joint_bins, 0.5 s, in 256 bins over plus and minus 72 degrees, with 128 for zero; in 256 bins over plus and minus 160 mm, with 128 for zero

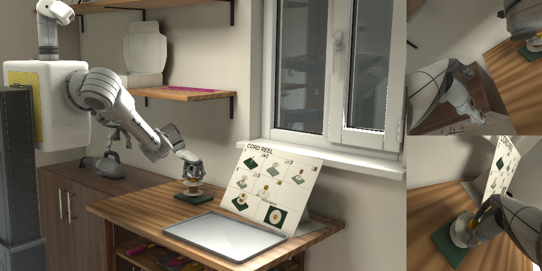R joints 53 -4 -49 50 8 -105 121, 692 -15 88, 0 2 -100, 31 -95 -2, 13, tips 16 30 122, 18 71 123, 7 49 68, -11 47 60. L joints 67 78 -81 126 -137 64 -95, 518 289 217, 0 0 -100, -99 -12 0, 104, tips 9 11 133, 26 -112 135, 7 -113 135, -11 -43 71. Torso joints 880. Base. Camera -703 -1446 673, 70 69 -19, 70 -72 -1

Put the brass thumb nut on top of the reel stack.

129 130 123 131 133 128 130 36 127 119 130 127 135 130 128 128 128 128 128 128 128 128 128 128 128 128 128 255 128 128 128 128 128 128 128 128 128 128 128 128 129 128 128 128
